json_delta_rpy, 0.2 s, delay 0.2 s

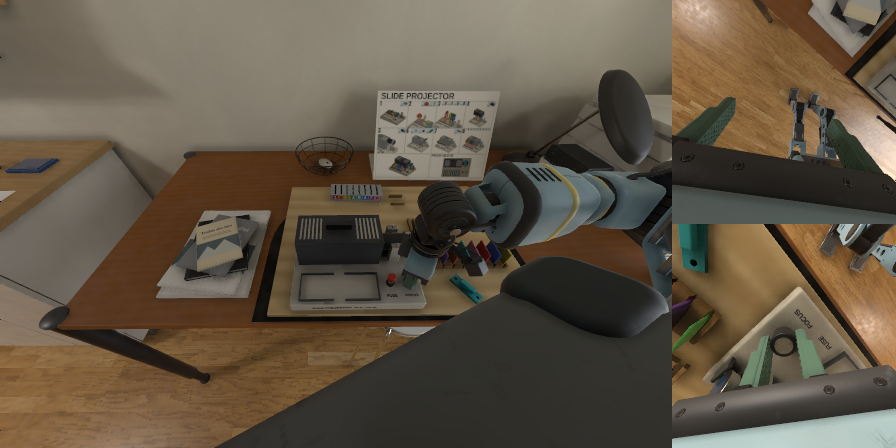R 342 -292 69, 0 0 -100, -60 80 0, 29. L 397 304 401, 0 0 -100, 0 -100 0, 110. Base. Head -24 47. Camera 180 -33 520, 62 -28 -73, -41 -91 0

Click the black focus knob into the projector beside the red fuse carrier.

{"right": {"position": {"x": -0.4, "y": 0.8, "z": -4.7}, "grip": 0.00}}
